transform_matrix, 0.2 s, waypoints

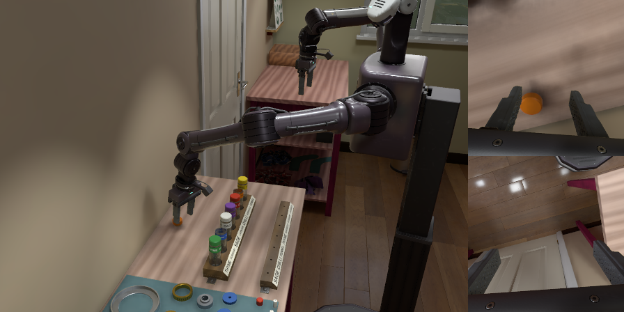R 397 -319 364, 0 0 -100, 0 100 0, 110. L 612 328 70, 13 -2 -99, 23 97 1, 56. Base. Camera -45 1392 912, 36 -82 -44, -91 -41 1
right matrix: -1.000 0.000 -0.001 0.397 0.000 1.000 -0.002 -0.319 0.001 -0.002 -1.000 0.364; gripper: 0.110
left matrix: -0.965 0.228 0.128 0.612 0.227 0.974 -0.024 0.328 -0.130 0.005 -0.991 0.070; gripper: 0.056
base: 0.000 0.000 0.000

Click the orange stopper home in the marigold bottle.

right matrix: -1.000 0.000 -0.001 0.397 0.000 1.000 0.000 -0.320 0.001 0.000 -1.000 0.364
left matrix: -0.971 0.181 0.155 0.643 0.180 0.983 -0.019 0.306 -0.156 0.009 -0.988 0.054
